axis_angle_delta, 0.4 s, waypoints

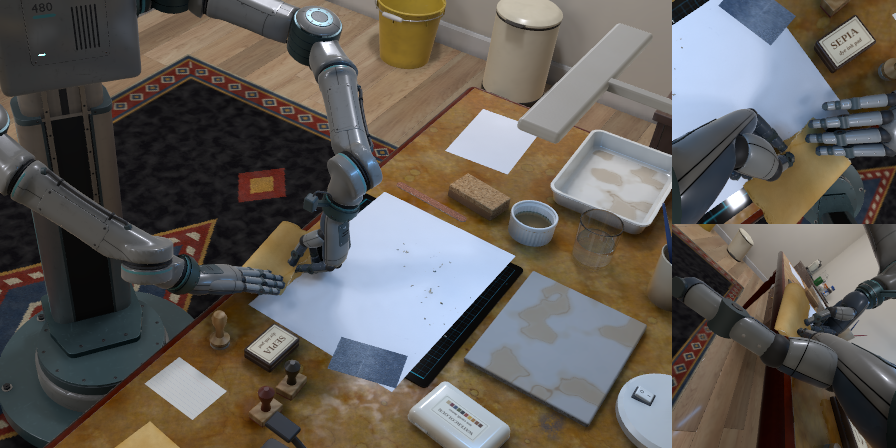R 580 144 -24, 17 19 -97, -22 96 16, 93, tips 123 8 34, 27 141 91, 5 150 97, -17 141 93, -39 120 81. L 543 280 25, -55 -52 -65, -62 -26 73, 0, tips 17 -47 121, 16 -60 122, 7 -34 73, -8 -29 64, -17 -31 56. Camera 1628 -213 1104, -68 36 -64, 41 91 7

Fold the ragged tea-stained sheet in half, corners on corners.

right position: 0.1 0.0 -0.1; rotation: -0.98 -0.13 0.16 0.2; thumb: 0.0 0.0 0.0; index: 0.0 -0.1 0.1; middle: 0.0 0.0 0.0; ring: 0.0 0.0 0.0; little: -0.1 0.0 -0.1
left position: 0.0 0.0 -0.2; rotation: 0.27 0.96 -0.04 0.2; gripper: 0.1; thumb: -0.2 0.5 0.0; index: 0.1 1.1 -0.3; middle: 0.0 0.1 -0.2; ring: 0.0 0.0 -0.1; little: 0.1 0.0 0.1
